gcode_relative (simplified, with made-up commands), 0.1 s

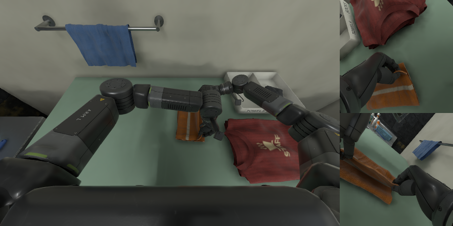R 496 -165 57, 3 42 -91, 4 91 42, 0, tips 16 41 125, 23 52 126, 3 49 125, -12 47 122, -28 49 109. L 301 -152 54, -4 42 -91, -9 90 42, 0, tips 15 -45 122, 22 -56 125, 4 -56 125, -13 -52 122, -27 -53 110. Base. Head 0 54. Camera 83 -2 574, 55 0 -84, 0 -100 0

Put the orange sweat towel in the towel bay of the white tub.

T1 G91 G1 X-0.7 Y-3.0 Z-4.5 A0.8 B-0.1 C0.0 S0.0
T2 G91 G1 X0.0 Y-2.8 Z-3.7 A0.7 B0.0 C0.0 S0.0
